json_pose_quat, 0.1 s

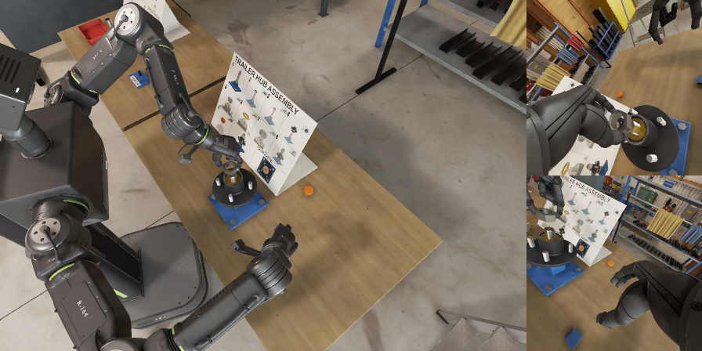R 518 -305 181, -20 28 -94, 82 57 0, 55, tips 13 6 105, 20 73 105, 6 73 105, -8 34 55, -18 33 50. L 471 -69 215, -1 0 -100, -97 26 1, 19, tips 13 -17 104, 12 -60 105, 5 -38 53, -9 -36 47, -18 -35 43. Base. Camera 444 -573 936, 13 52 -84, 96 -29 -3
{"right": {"position": [0.518, -0.305, 0.181], "rotation": [0.155, -0.457, -0.872, -0.081], "gripper": 0.055, "thumb": [0.013, 0.006, 0.105], "index": [0.020, 0.073, 0.105], "middle": [0.006, 0.073, 0.105], "ring": [-0.008, 0.034, 0.055], "little": [-0.018, 0.033, 0.050]}, "left": {"position": [0.471, -0.069, 0.215], "rotation": [0.002, 0.609, -0.793, -0.003], "gripper": 0.019, "thumb": [0.013, -0.017, 0.104], "index": [0.012, -0.060, 0.105], "middle": [0.005, -0.038, 0.053], "ring": [-0.009, -0.036, 0.047], "little": [-0.018, -0.035, 0.043]}, "base": [0.000, 0.000, 0.000]}

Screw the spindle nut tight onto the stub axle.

{"right": {"gripper": 0.054, "index": [0.020, 0.072, 0.105], "little": [-0.018, 0.033, 0.049]}, "left": {"position": [0.471, -0.071, 0.212], "rotation": [0.004, 0.604, -0.797, 0.000], "gripper": 0.004, "thumb": [0.015, -0.039, 0.098], "index": [0.015, -0.039, 0.099], "middle": [0.005, -0.037, 0.053], "ring": [-0.009, -0.035, 0.047], "little": [-0.018, -0.034, 0.044]}}
